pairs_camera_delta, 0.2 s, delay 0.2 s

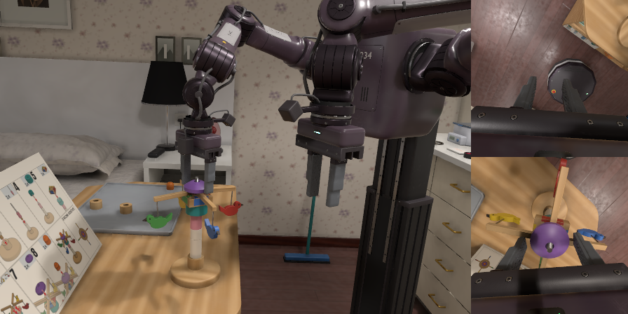R -89 62 875, -4 97 25, 70 21 -69, 73. L 146 62 632, -4 97 25, -47 -24 85, 40. Base. Camera 520, 4 -97 -25

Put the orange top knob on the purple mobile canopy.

R: position x=-1 y=-15 z=-1 rotation rx=+0.1 ry=-0.5 rz=-0.1 grip=-29 | L: position x=+0 y=+0 z=+0 | base forward=+0 left=+0 turn_left=+0.0
